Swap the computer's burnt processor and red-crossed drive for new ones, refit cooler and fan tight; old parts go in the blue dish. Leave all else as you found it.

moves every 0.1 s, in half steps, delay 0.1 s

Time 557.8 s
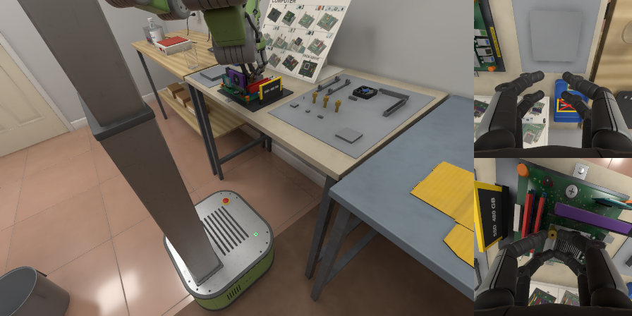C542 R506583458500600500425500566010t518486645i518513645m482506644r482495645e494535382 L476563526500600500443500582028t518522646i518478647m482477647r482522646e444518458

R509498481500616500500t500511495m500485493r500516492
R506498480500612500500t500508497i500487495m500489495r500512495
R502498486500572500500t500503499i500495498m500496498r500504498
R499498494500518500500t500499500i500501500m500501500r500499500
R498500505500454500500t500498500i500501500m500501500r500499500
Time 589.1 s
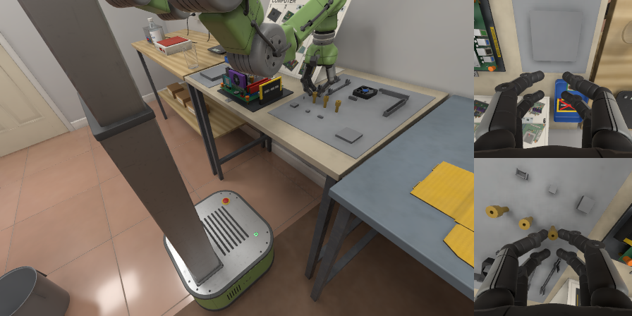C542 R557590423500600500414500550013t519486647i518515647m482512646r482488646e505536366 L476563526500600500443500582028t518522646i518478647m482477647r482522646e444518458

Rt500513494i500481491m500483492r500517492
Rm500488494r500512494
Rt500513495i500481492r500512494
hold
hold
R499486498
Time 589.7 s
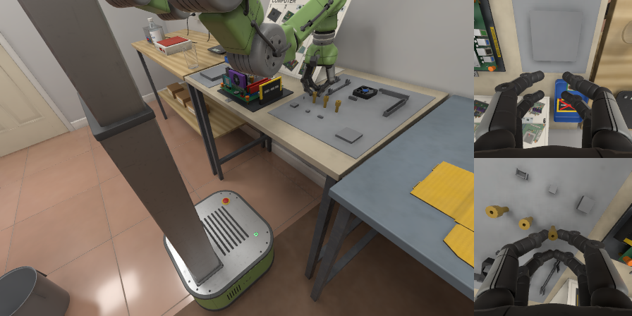C542 R557590423500600500414500550009t519488646i518513646m482506643r482495643e505536366 L476563526500600500443500582028t518522646i518478647m482477647r482522646e444518458

R499472498500496500500
R499458498500476500500
R499452498500452500500
R499444498500436500500
R497442499500426500500
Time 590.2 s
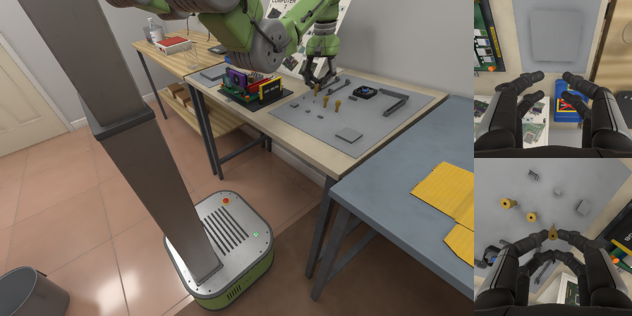C542 R557582423500600500406500534009t519488646i518513646m482506643r482495643e505534367 L476563526500600500443500582028t518522646i518478647m482477647r482522646e444518458

R490444507500424500500
R482452517500426500500
R472466529500428500500
R464478537500426500500
R459488539500424500500
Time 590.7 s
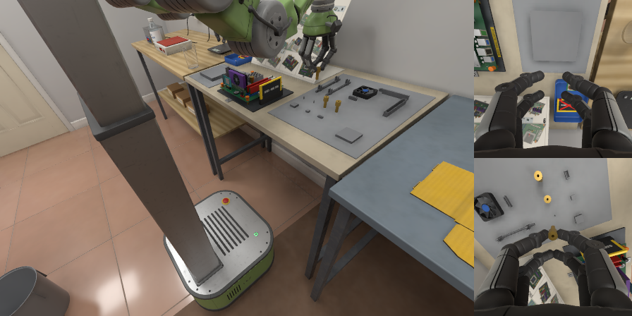C542 R553570427500600501405500468009t519488646i518513646m482506643r482495643e505527369 L476563526500600500443500582028t518522646i518478647m482477647r482522646e444518458

R460494541500422500500
R458496542500422500500
R456498543500422500500
R458498542502424499500
R458498542503424501500
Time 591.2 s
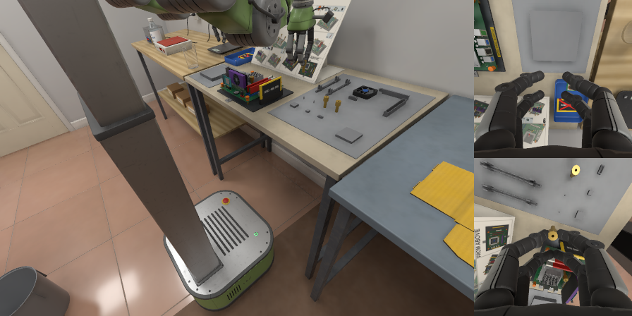C542 R542568438500600500449500414009t519488646i518513646m482506643r482495643e504523374 L476563526500600500443500582028t518522646i518478647m482477647r482522646e444518458

R458496542501424502500
R458496542500424500500
R458498542502422499500
R458496542503422501500
R457496540503424501500
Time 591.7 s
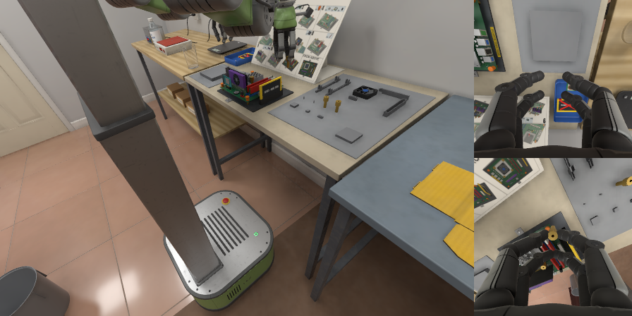C542 R531568450500600500517500402009t519488646i518513646m482506643r482495643e502520380 L476563526500600500443500582028t518522646i518478647m482477647r482522646e444518458

R458496542502424499500
R458498542500424500500
R457498540501424502500
R457496540503422501500
R458496542503422501500
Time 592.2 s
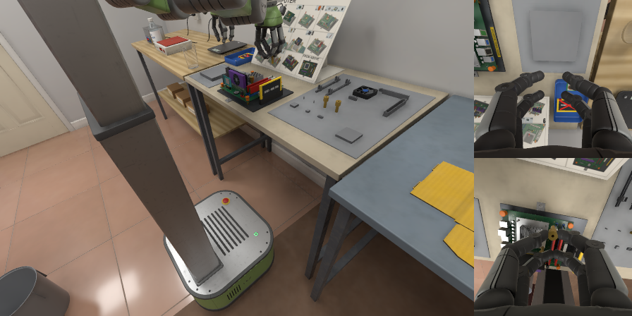C542 R520568462500600499577500437009t519488646i518513646m482506643r482495643e500515388 L476563526500600500443500582028t518522646i518478647m482477647r482522646e444518458

R460496541502424499500
R461498538502432499500
R464508532503458501500
R473516526
R483526515
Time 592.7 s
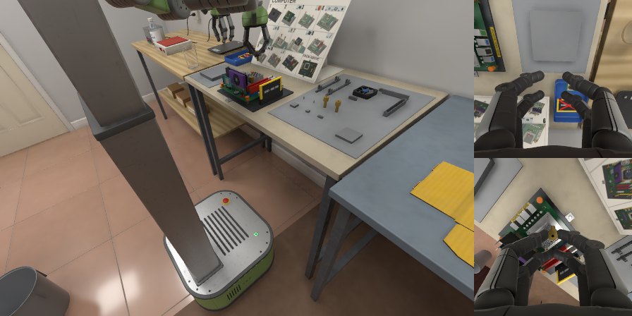C542 R509568473500600500600500492009t519488646i518513646m482506643r482495643e497511397 L476563526500600500443500582028t518522646i518478647m482477647r482522646e444518458

R492528506
R497518499500500500500
hold
hold
hold
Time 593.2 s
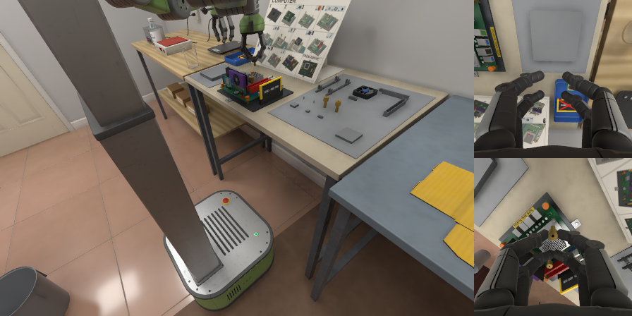C542 R507573476500600500600500493009t519488646i518513646m482506643r482495643e496512399 L476563526500600500443500582028t518522646i518478647m482477647r482522646e444518458

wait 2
R501514497
R500528496
R500530496
R499520498
R499512498
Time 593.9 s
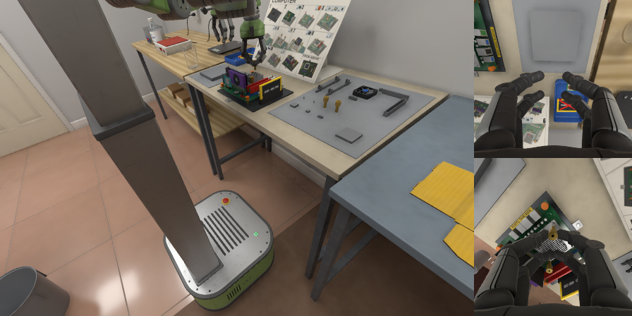C542 R507578476500600500600500493009t519488646i518513646m482506643r482495643e496514399 L476563526500600500443500582028t518522646i518478647m482477647r482522646e444518458

hold
hold
R500498496502500499500
hold
hold
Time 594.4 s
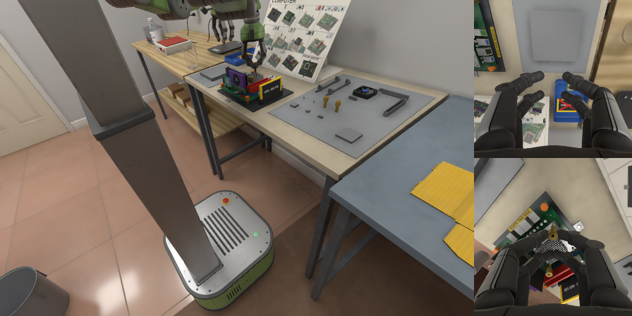C542 R507580476500600500600500493009t519488646i518513646m482506643r482495643e496515399 L476563526500600500443500582028t518522646i518478647m482477647r482522646e444518458

hold
R499502498
R499506498
R499508498
R501508497
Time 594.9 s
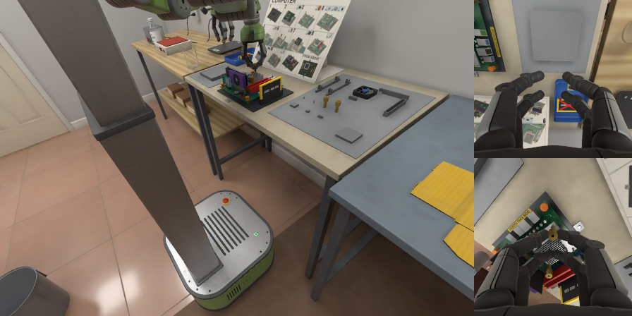C542 R507581476500600500600500493009t519488646i518513646m482506643r482495643e496515399 L476563526500600500443500582028t518522646i518478647m482477647r482522646e444518458

R501506497
R498506496
R498508496
R498508496
R499504498
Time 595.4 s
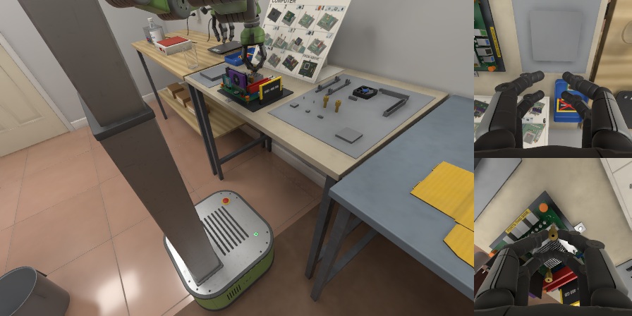C542 R507583476500600500600500493009t519488646i518513646m482506643r482495643e496516399 L476563526500600500443500582028t518522646i518478647m482477647r482522646e444518458

R499498498
hold
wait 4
R498498496500508500500
R493498499501550502500
R487498501499594503500
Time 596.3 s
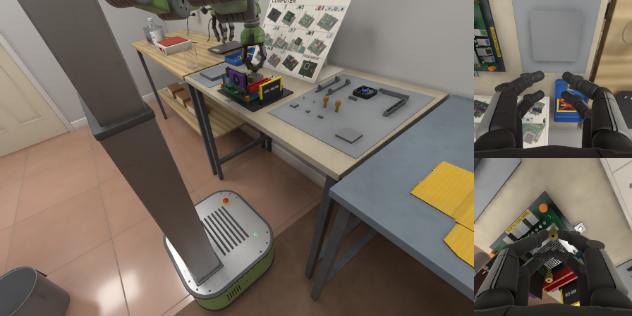C542 R507583476500600500600500491009t518488646i518513646m482506643r482495643e496516399 L476563526500600500443500582028t518522646i518478647m482477647r482522646e444518458

R485498505498616501500
R486498507498620501500
R489498510500620500500
R491498513500622500500
R496498515499622498500
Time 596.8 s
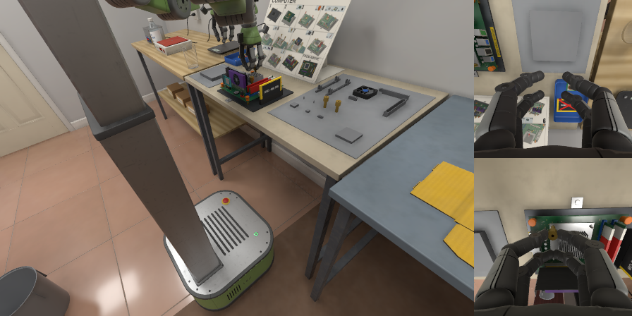C542 R504583478499600500548500412009t518488646i518513646m482506643r482495643e495518401 L476563526500600500443500582028t518522646i518478647m482477647r482522646e444518458

R499498516500622500500
R502498514500620500500
R507498514500622500500
R510498513500622500500
R513498509500622500500
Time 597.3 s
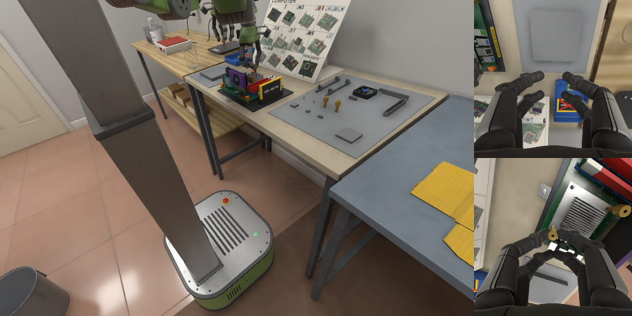C542 R504583483499600500443499418009t518488646i518513646m482506643r482495643e496518406 L476563526500600500443500582028t518522646i518478647m482477647r482522646e444518458

R515498504500620500500
R518498500500622500500
R519498498500622500500
R517498494500622500500
R515498491500620500500
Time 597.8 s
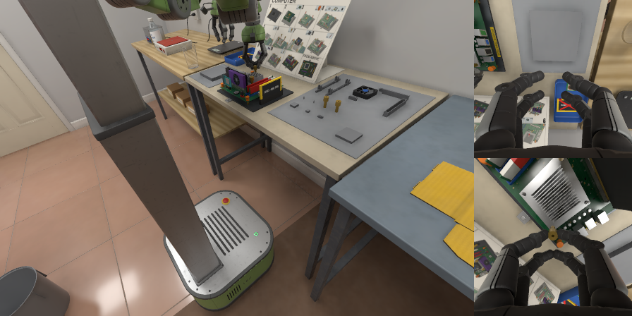C542 R508583484499600500401499515009t518488646i518513646m482506643r482495643e498518407 L476563526500600500443500582028t518522646i518478647m482477647r482522646e444518458

R514498487498620501500
R512498483498622501500
R509498481499622498500
R504498480499622498500
R501498479500614500500t500510495i500486494m500491496r500509496
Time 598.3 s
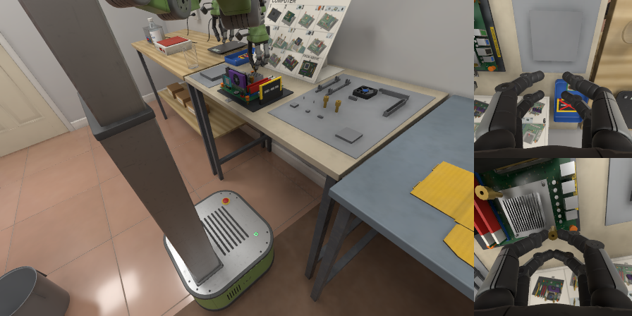C542 R512583481500600500470500595009t518488646i518513646m482506643r482495643e499521405 L476563526500600500443500582028t518522646i518478647m482477647r482522646e444518458

R500498487500572500500t500504499i500495499m500497499r500503499
R499498494500526500500t500499500i500501500m500501500r500499500
Rt500499500i500501500m500501500r500499500
Rt500499500i500502500m500502500r500498500
R501500497500500500500t500498500i500502500m500502500r500498500
